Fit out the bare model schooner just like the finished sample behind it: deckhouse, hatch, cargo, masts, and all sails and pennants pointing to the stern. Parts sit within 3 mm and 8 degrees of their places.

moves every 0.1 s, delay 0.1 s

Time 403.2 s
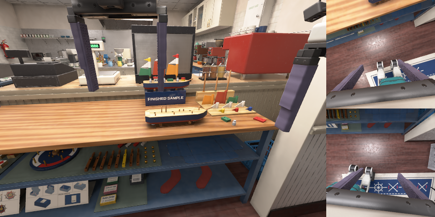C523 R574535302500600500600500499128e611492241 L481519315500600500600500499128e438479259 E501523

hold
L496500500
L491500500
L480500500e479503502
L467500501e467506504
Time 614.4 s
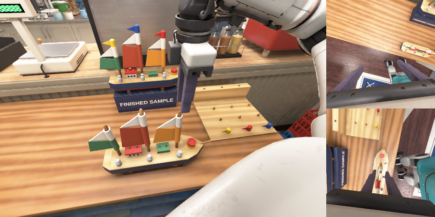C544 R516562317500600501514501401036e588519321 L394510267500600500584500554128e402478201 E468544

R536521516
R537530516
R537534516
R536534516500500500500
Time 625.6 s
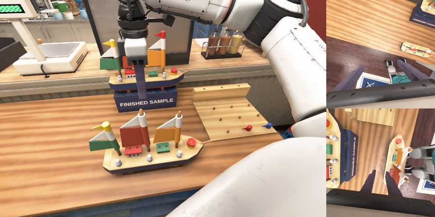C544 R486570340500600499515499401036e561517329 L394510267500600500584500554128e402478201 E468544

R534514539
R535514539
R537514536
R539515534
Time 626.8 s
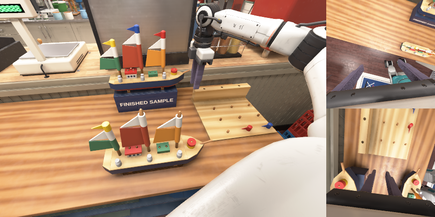C544 R541590378500600499515499401036e592530321 L394510267500600500584500554128e402478201 E468544

R551516501
R551516497
R550515494
R550514490
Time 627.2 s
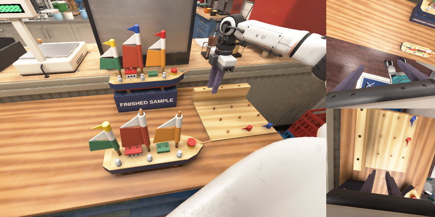C544 R564597377500600500515500401036e605534313 L394510267500600500584500554128e402478201 E468544

R550514487
R549514485
R549514483
R549514482
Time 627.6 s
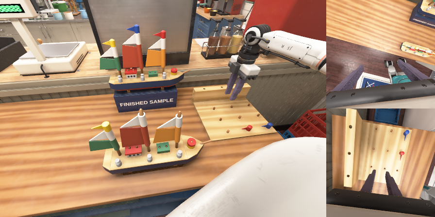C544 R585603372500600500515500401036e616537301 L394510267500600500584500554128e402478201 E468544

R549513482
R549513482
R548514483e513506476 Le500500500
R548514483e511507477
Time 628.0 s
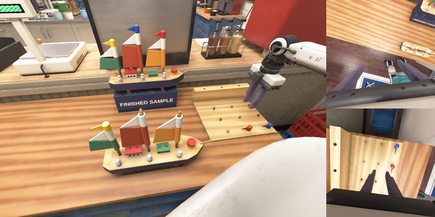C544 R604608365500600500515500401036e621538292 L394510267500600500584500554128e402478201 E468544

R548515483
R547518483
R539522486
R530524489
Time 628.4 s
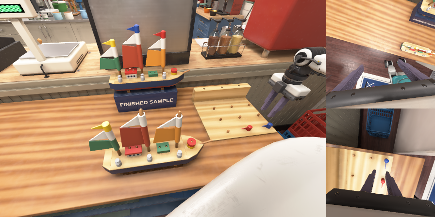C544 R625615357500600500515500401036e626539283 L394510267500600500584500554128e402478201 E468544

R518521493
R507515497
R502507500
hold
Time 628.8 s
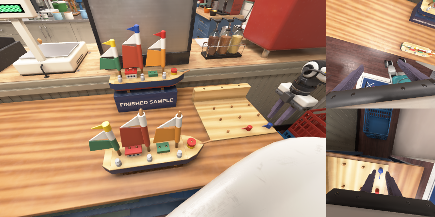C544 R634624354500600500515500401036e626540281 L394510267500600500584500554128e402478201 E468544

hold
hold
R499505500
R499511500
R500516500e498504504
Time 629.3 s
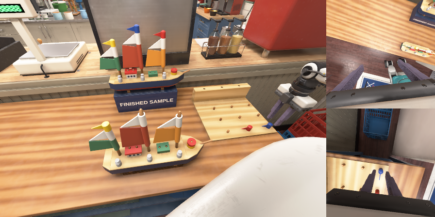C544 R634625354500600500515500401036e626539282 L394510267500600500584500554128e402478201 E468544

R500520500
R499518500
R500513499
R500506500
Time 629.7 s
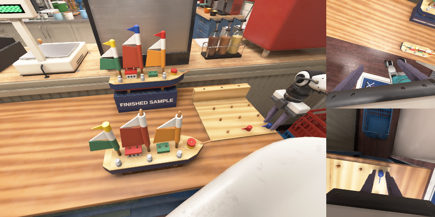C544 R634634354500600499515499401036e625541284 L394510267500600500584500554128e402478201 E468544

hold
R500500500
R500500500500500500464
hold
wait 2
